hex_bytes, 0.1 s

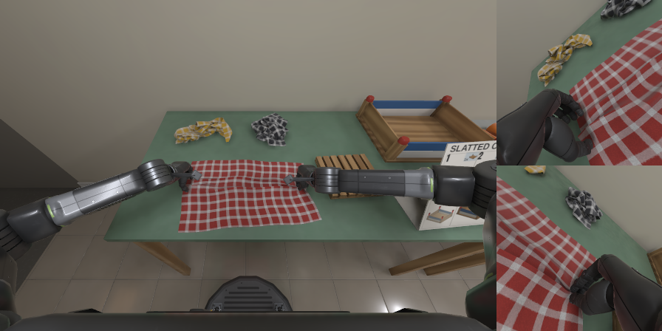R 205 603 401, 0 100 3, 0 -3 100, 0, tips 16 36 125, 22 51 126, 6 49 126, -13 47 122, -27 49 110. L -233 583 400, 0 100 2, 0 2 -100, 42, tips 15 -18 124, 21 -75 125, 4 -75 125, -12 -76 121, -27 -78 109. Base. Head 0 50. Camera 620, 0 77 64, 100 0 0

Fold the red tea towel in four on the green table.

800800800800800800FFF80080080080080080080080080080080080080080080080A8108008008008008317FF8158038007EE8008007EC8008007ED8007FF7ED800800800800800800
